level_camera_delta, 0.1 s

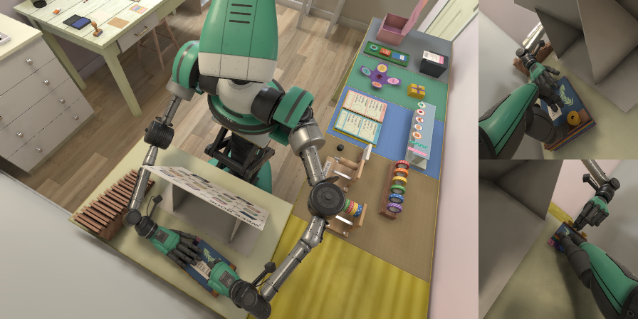R -164 966 162, 35 92 -16, 81 -38 -45, 30, tips 55 104 75, 27 144 96, 4 154 101, -17 145 97, -40 123 85. L -11 885 63, -11 99 5, 77 12 -63, 32, tips 15 -23 124, 24 -70 125, 6 -70 125, -10 -40 66, -21 -39 60. Base. Camera 1739, 5 87 49, 100 -5 0

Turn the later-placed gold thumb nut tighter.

R501518505507497508485t500500500i499498502m506479518r502490510l500500500 L503501512502502498501t500500500i500500500m500500500r500500500l501500500 B500500500
